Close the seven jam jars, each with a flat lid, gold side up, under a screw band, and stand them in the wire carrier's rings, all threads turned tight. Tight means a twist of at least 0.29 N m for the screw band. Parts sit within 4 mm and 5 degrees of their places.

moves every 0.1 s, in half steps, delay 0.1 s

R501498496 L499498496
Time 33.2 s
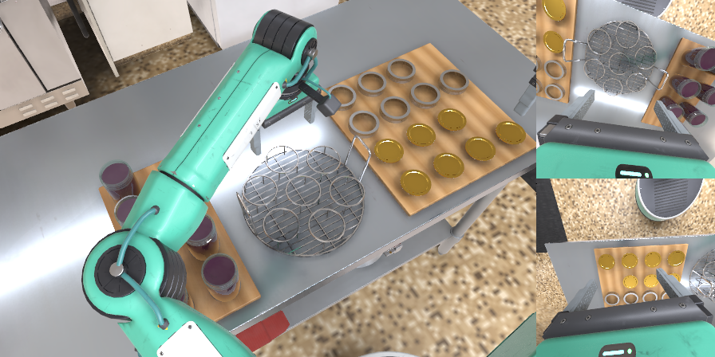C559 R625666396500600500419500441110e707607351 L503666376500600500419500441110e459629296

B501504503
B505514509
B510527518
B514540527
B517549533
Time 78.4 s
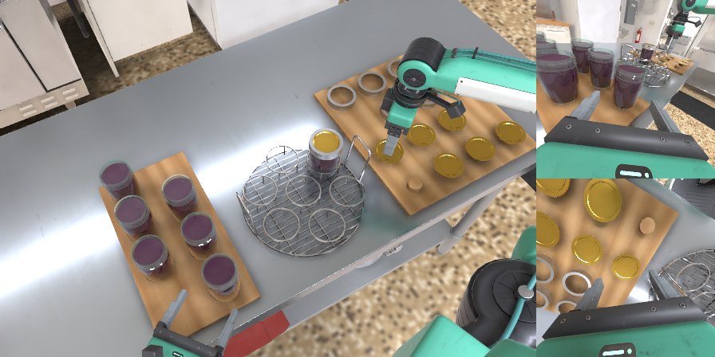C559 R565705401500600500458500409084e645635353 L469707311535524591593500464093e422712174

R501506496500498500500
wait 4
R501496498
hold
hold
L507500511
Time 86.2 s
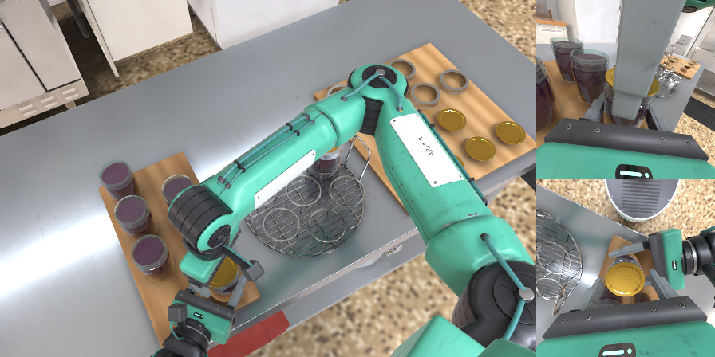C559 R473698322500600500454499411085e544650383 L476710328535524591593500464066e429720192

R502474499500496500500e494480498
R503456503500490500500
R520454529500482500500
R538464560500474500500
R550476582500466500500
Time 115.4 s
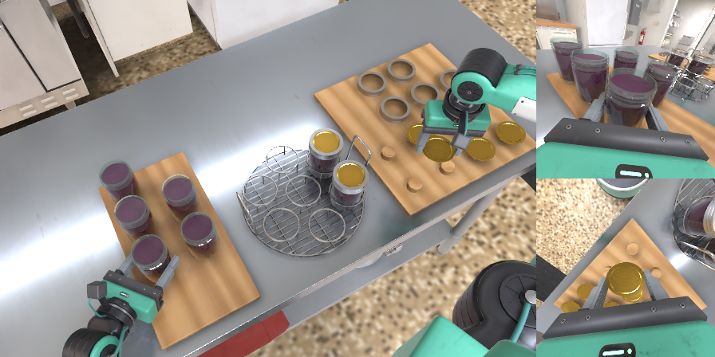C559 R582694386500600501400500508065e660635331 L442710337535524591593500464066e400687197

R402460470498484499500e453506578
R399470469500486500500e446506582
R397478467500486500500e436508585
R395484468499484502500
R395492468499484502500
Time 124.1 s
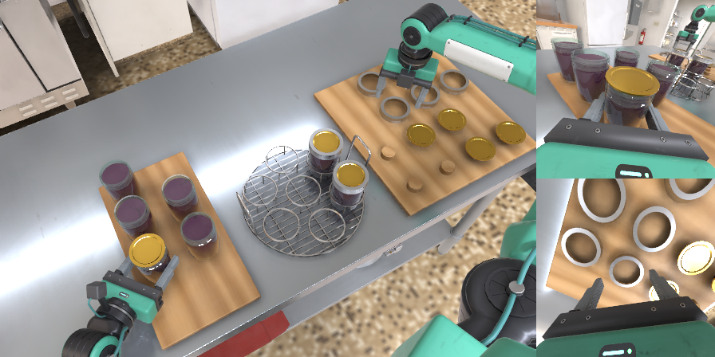C559 R574710433499600500594500465084e635638363 L442710337535524591593500464066e400687197

hold
hold
hold
hold
R497498495
hold
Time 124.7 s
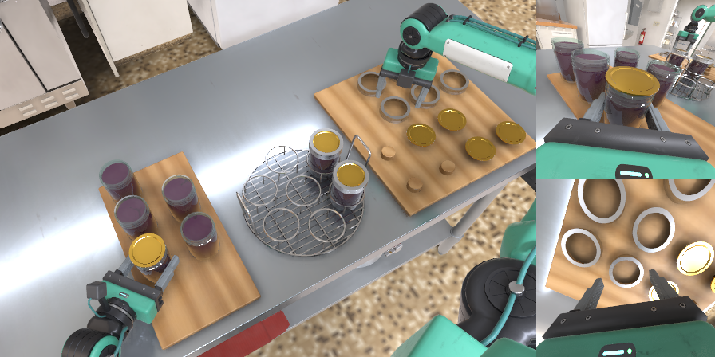C559 R574710434500600500594500465084e634638364 L442710337535524591593500464066e400687197

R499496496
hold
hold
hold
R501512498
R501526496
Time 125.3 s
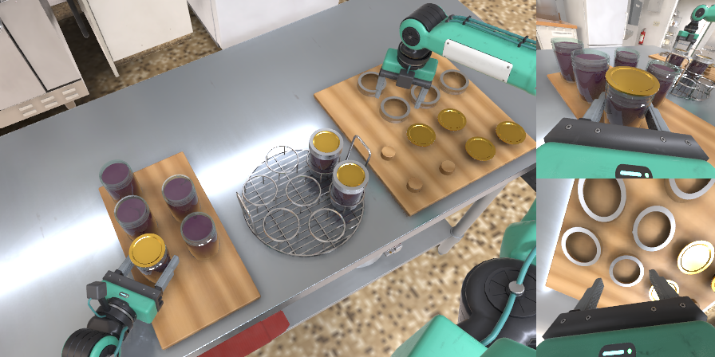C559 R574710433500600500594500465084e634638364 L442710337535524591593500464066e400687197

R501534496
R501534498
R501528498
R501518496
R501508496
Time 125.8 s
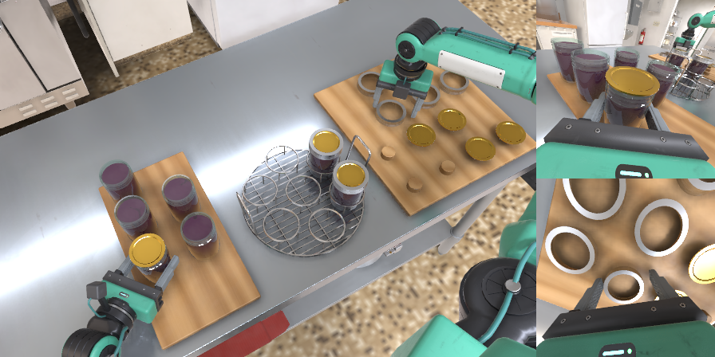C559 R574719433500600500594500466084e633639365 L442710337535524591593500464066e400687197

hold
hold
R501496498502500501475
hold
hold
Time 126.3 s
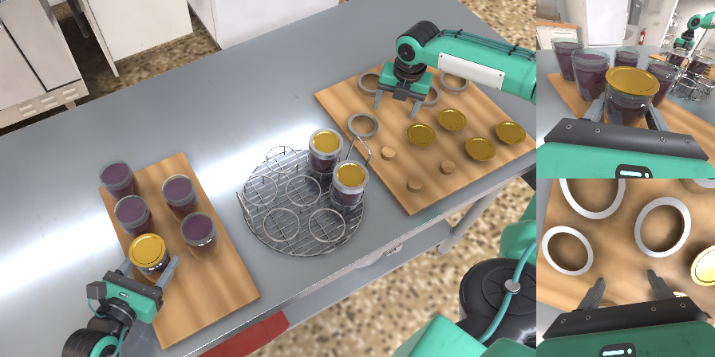C559 R574720433500600500594500465067e633639365 L442710337535524591593500464066e400687197

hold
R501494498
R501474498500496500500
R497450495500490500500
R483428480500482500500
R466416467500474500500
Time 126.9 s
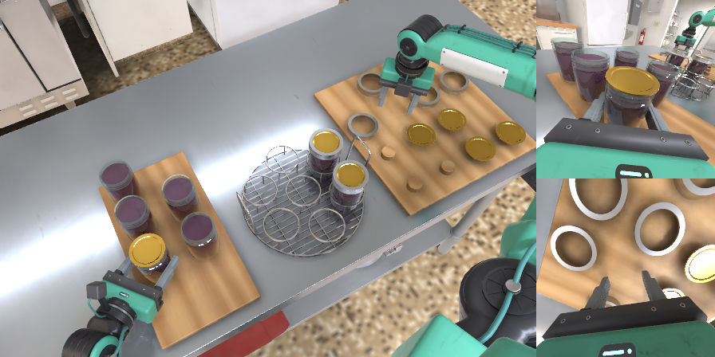C559 R574715433500600500595500469059e634639364 L442710337535524591593500464066e400687197

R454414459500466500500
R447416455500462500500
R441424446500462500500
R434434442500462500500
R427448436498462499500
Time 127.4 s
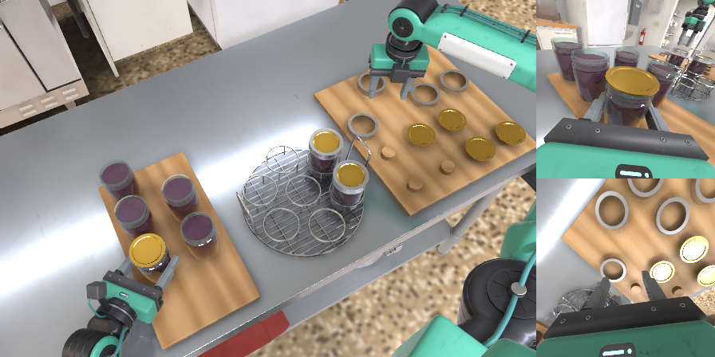C559 R561693422499600501600501499059e635638363 L442710337535524591593500464066e400687197

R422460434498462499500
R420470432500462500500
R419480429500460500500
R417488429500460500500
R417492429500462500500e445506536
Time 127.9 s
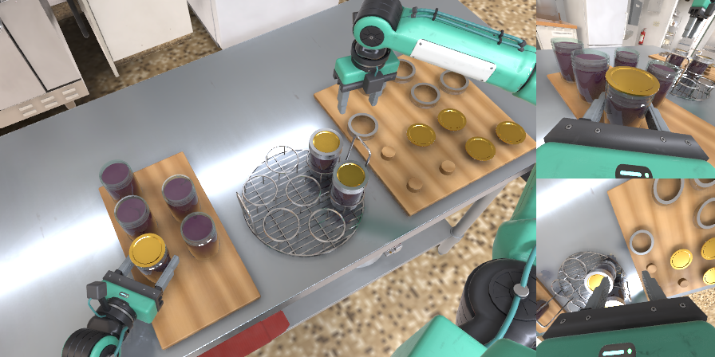C559 R540684405500600500594500534059e627640369 L442710337535524591593500464066e400687197

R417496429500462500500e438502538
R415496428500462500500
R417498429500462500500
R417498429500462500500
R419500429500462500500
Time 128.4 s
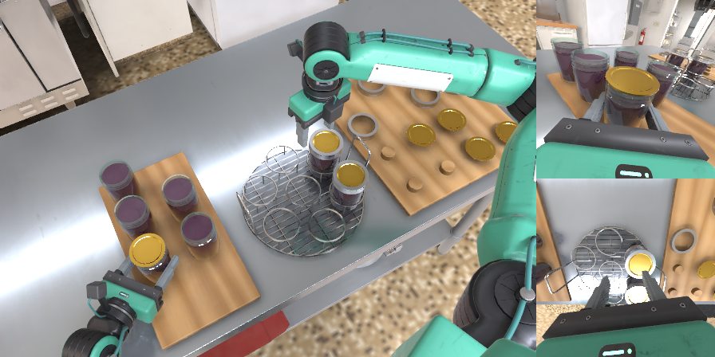C559 R517683386500600501575499566059e610642379 L442710337535524591593500464066e400687197

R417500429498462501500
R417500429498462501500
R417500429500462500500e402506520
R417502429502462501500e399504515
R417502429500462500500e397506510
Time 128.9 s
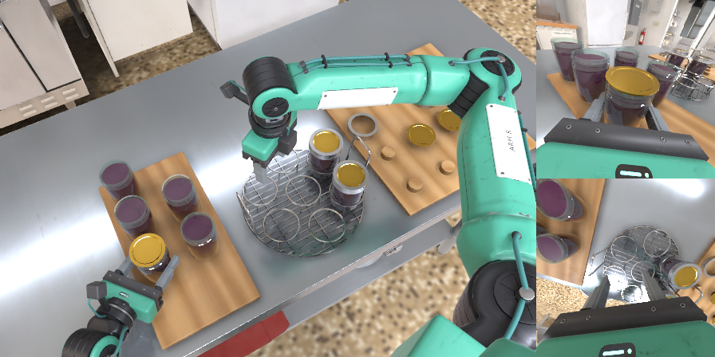C559 R495683367500600500547500588059e585644386 L442710337535524591593500464066e400687197

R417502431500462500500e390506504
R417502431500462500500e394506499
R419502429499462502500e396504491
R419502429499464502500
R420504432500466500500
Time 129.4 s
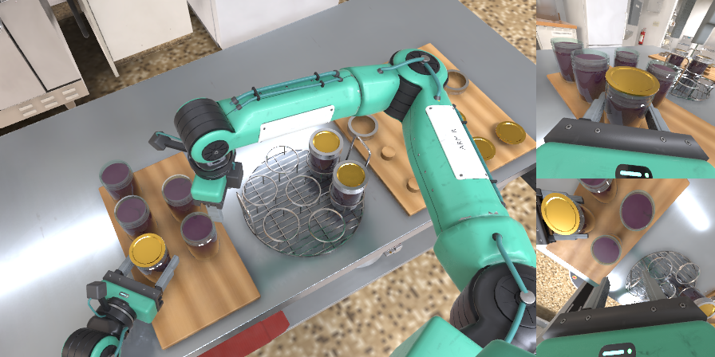C559 R472685348500600500513500599059e556645386 L442710337535524591593500464066e400688197

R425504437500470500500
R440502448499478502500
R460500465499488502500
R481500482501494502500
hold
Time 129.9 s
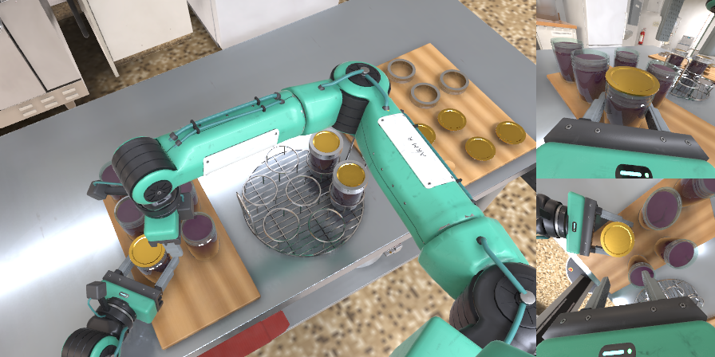C559 R455686334500600500489500599059e534646380 L442710337535524591593500464066e400688197

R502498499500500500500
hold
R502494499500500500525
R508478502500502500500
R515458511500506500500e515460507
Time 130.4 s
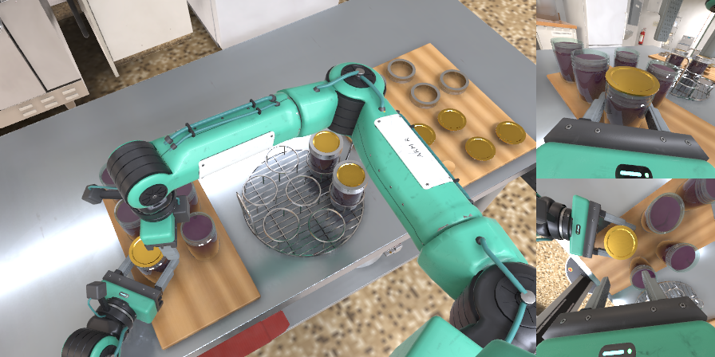C559 R454685333500600500488500599064e533646380 L442710337535524591593500464066e400688197

R539450531499510502500e546446520
R564454551499514502500e578460526 L503498497500500500500
R579462564500518500500e587480522
R580460566500520500500
R580464566500520500500
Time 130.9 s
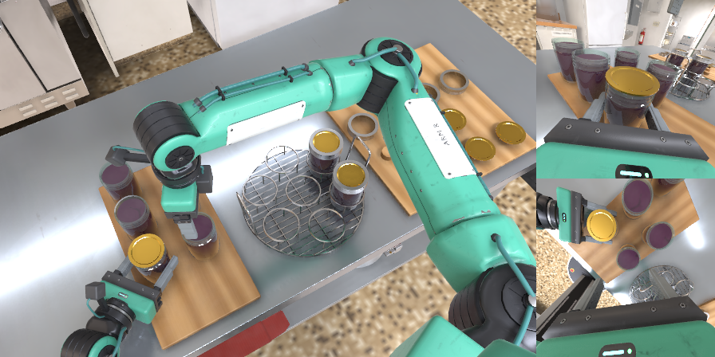C559 R466675343499600500499500600084e548636384 L441710337535524591593500464066e400687197

R582466567501520498500
R582468567501520498500
R580472566500520500500e594490499
R582474567500520500500
R582476567500520500500
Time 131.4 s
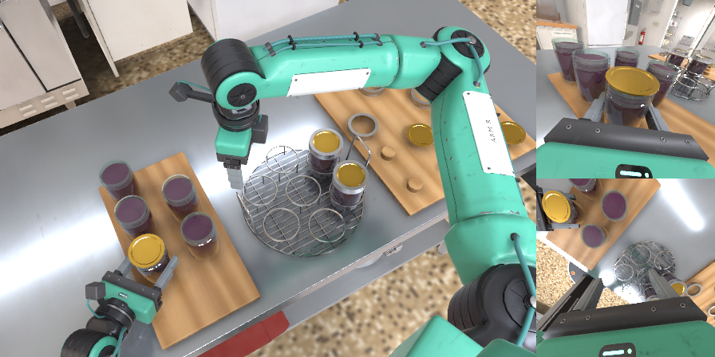C559 R487666362499600500518500598084e575634387 L441710337535524591593500464066e400687197

R582480569501520498500
R582484569501520498500
R582488569500522500500
R582490569500522500500
R583494569500520500500e568498475
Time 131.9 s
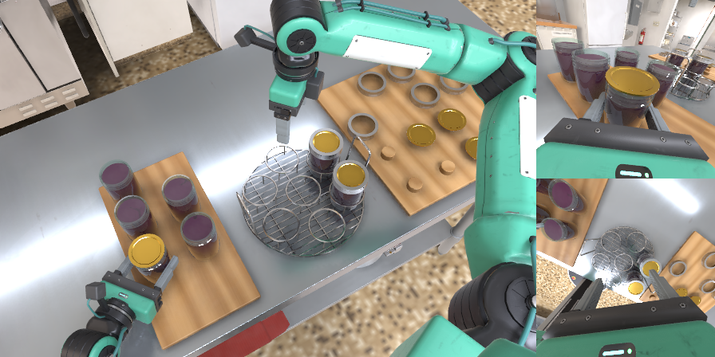C559 R509661382499600500537500593084e599635383 L441710336535524591593500464066e400687197

R583496569501520498500
R584496567501520498500
R582500569500520500500
R582510569500520500500
R578522566502520501500
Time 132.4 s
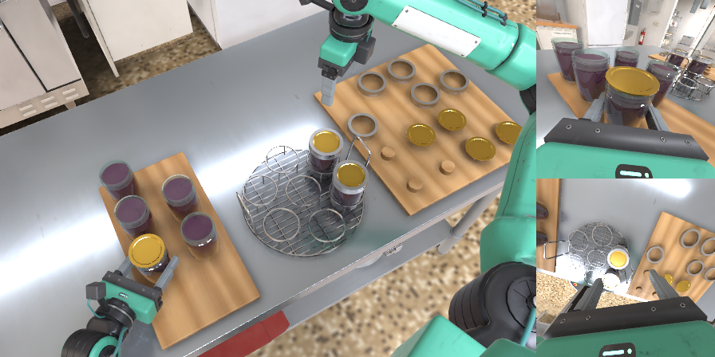C559 R532661402500600499554501584084e617636375 L442710336535524591593500464066e400687197

R574540560502522499500
R563558553501520498500
R548578542500520500500
R535592529502520501500
R520602517502522501500
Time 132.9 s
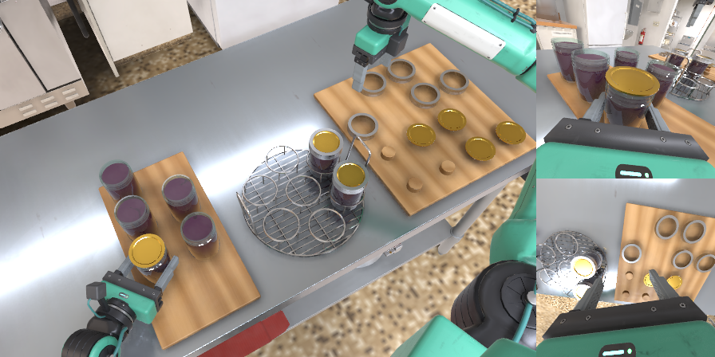C559 R550674418500600499569501573084e628638369 L442710337535524591593500464066e400687197

R508602507502520501500
R502602501500518500500
R501596498500516500500
R499576498502512501500
R499552496502508501500
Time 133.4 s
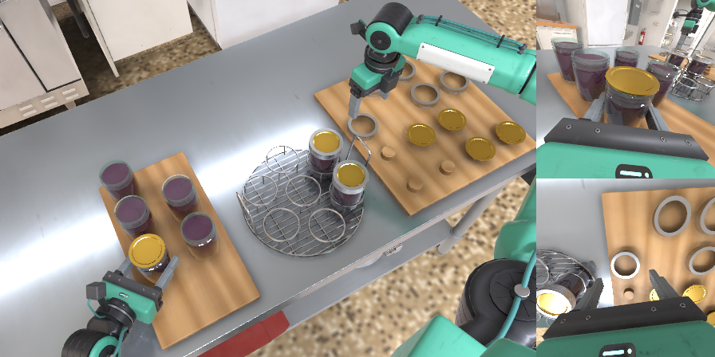C559 R553703421500600499581501559084e630640367 L442710337535524591593500464066e400687197

R499524496
hold
R501498498
hold
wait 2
R499510496
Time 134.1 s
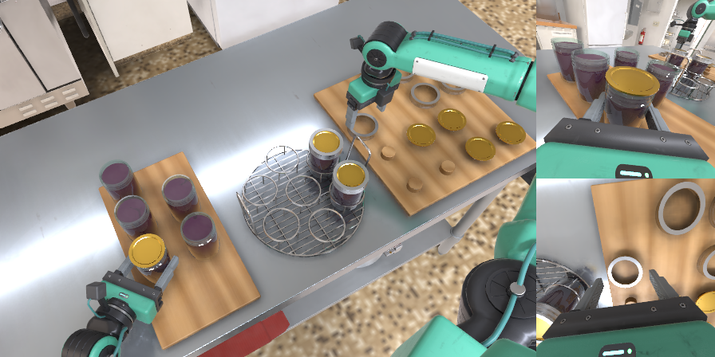C559 R553710420500600500583500556084e629640367 L442710337535524591593500464066e400687197

R499524496
R499532496
R499534496
R499528498
R501518498
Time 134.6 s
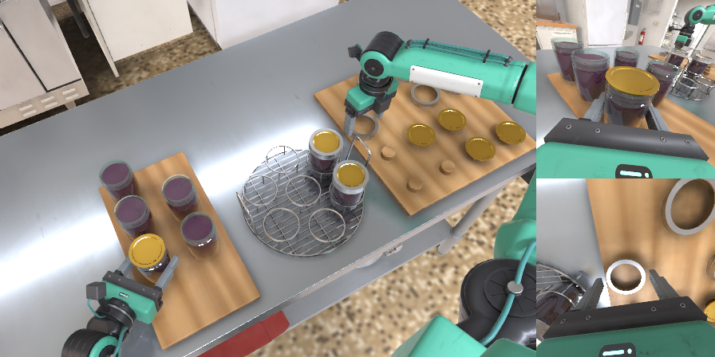C559 R553717420500600500583500556084e628641368 L442710337535524591593500464066e400687197

R501508498
hold
hold
R501498496500500500475
hold
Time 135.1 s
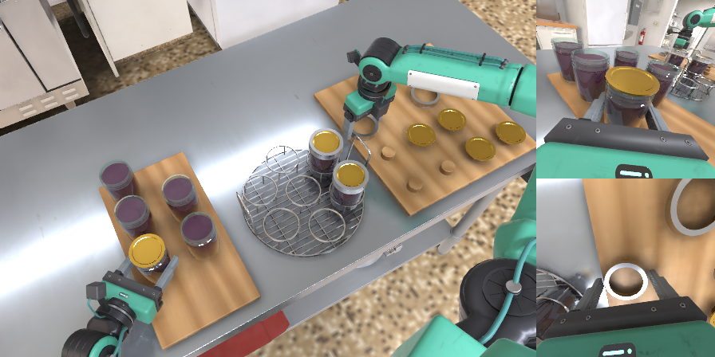C559 R552720420500600500583500556084e628642368 L442710337535524591593500464066e400687197

hold
R501496498
R501492498
R501474498500498500500
R501450498500494500500
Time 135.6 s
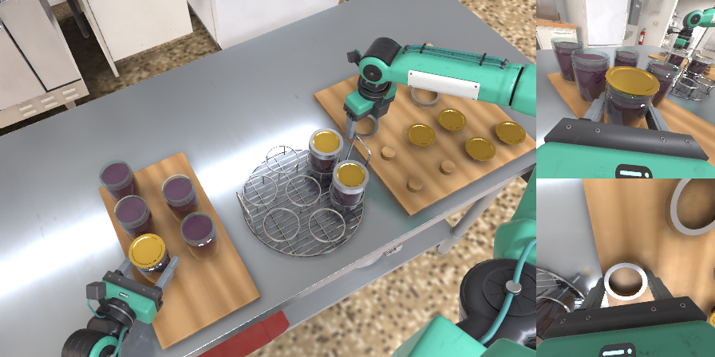C559 R553720420500600500583500556072e628642368 L442710337535524591593500464066e400687197

R501422496500488500500
R499402496500484500500
R496392493500480500500
R490394486501478498500
R469408470501478498500
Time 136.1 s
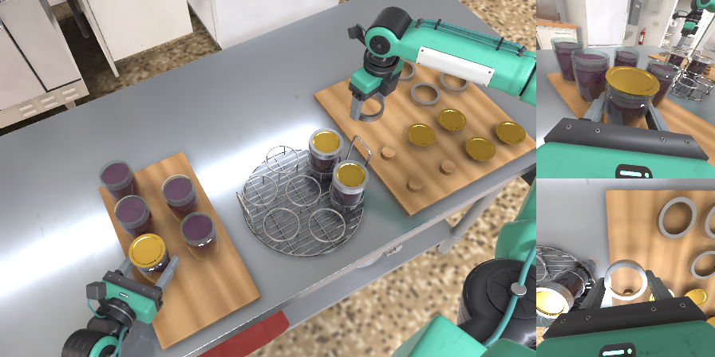C559 R552699420499600500575501566072e630639367 L442710337535524591593500464066e400687197

R448424451500478500500
R433446438500478500500e465498525
R425464431500478500500e460498530
R419480429500478500500e451498531 Le499498504
R420490427498478499500
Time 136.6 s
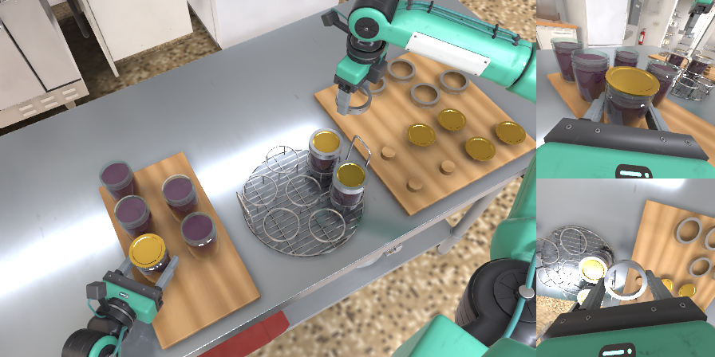C559 R538681407500600501560500580072e624639371 L442710337535524591593500464066e400686197

R420494427498478499500
R418498427500478500500
R420500427500480500500
R420500426500478500500
R420502426499478502500e422498529
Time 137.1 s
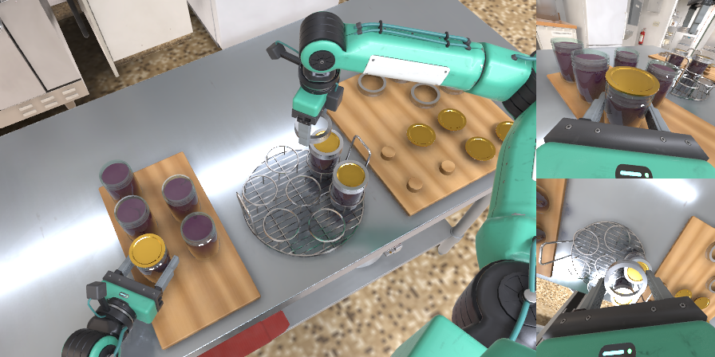C559 R516680388500600500543500590072e608640380 L442710337535524591593500464066e400686197

R420502427499478502500
R418502427500478500500
R418504427500478500500
R420504427500478500500
R420504427500478500500
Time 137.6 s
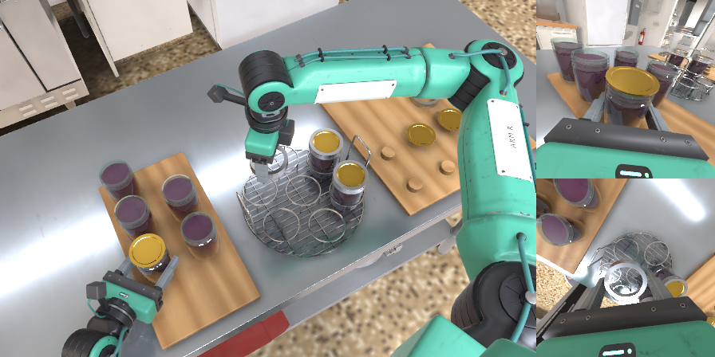C559 R494681368500600500523500597072e584641386 L442710337535524591593500464066e400686197

R418506427499478502500e393500503
R418508427499478502500
R421508430500480500500
R420508427500480500500
R423508431499480502500
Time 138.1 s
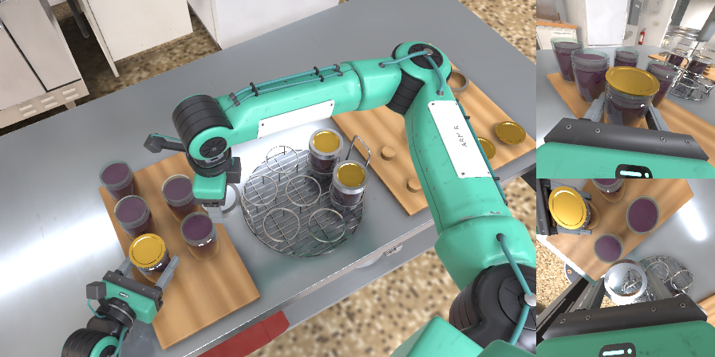C559 R472683349501600500503500600072e556642386 L442710337535524591593500464066e400687197

R428508434499482502500
R443506447501486502500
R461504463502492501500
R481502482
hold
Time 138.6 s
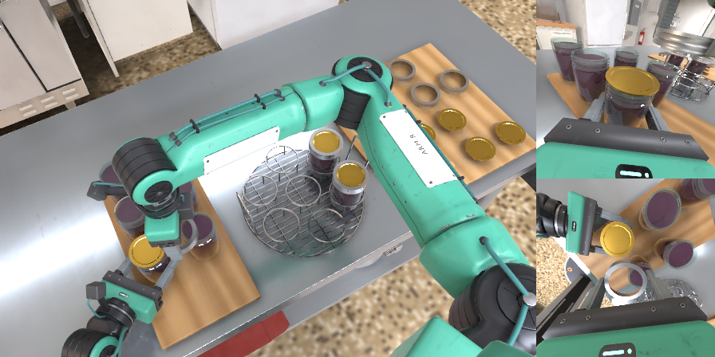C559 R455686334500600501489499599072e534643380 L442710337535524591593500464066e400687197

R502498499499500502500
hold
R499500498
R482504497499500504500
R464510495497500510500
